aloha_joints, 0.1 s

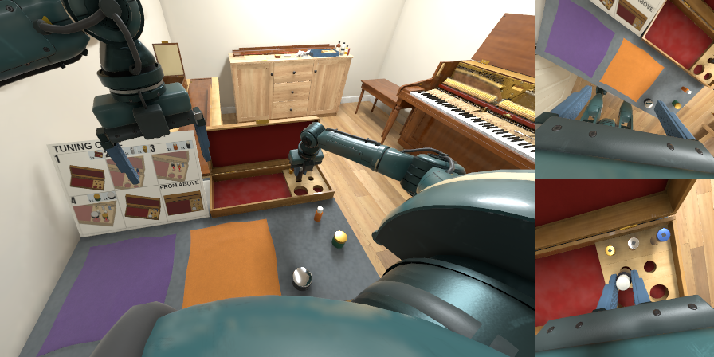R joints 45 56 -51 78 57 -71 -144, 538 -437 73, 26 -10 -96, -32 -95 1, 23. L joints 104 9 -82 87 -76 101 -99, 416 -28 371, 0 0 -100, 0 -100 0, 110. Torso joints 482. Base. Camera 101 -41 593, 63 -36 -69, -50 -87 0
[1.823, 0.158, -1.423, 1.523, -1.327, 1.765, -1.735, 1.00, 0.778, 0.969, -0.893, 1.358, 0.994, -1.238, -2.518, 0.21, 0.482, 0.000, 0.000, 0.000]

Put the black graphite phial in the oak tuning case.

[1.823, 0.158, -1.423, 1.523, -1.327, 1.765, -1.735, 1.00, 0.769, 0.957, -0.898, 1.340, 0.985, -1.219, -2.519, 0.15, 0.482, 0.000, 0.000, 0.000]
